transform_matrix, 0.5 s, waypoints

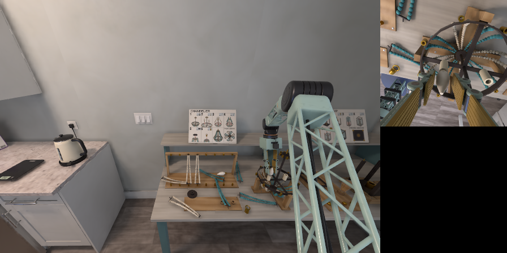R 775 -392 198, -38 -4 -93, 11 -99 0, 42. Base. Camera 72 209 881, 91 -1 -42, -1 -100 0
matrix: 0.920 0.108 -0.376 0.775 0.099 -0.994 -0.043 -0.392 -0.378 0.003 -0.926 0.198; gripper: 0.042
base: 0.000 0.000 0.000

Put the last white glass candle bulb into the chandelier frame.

matrix: 0.920 0.106 -0.377 0.780 0.096 -0.994 -0.046 -0.393 -0.380 0.006 -0.925 0.210
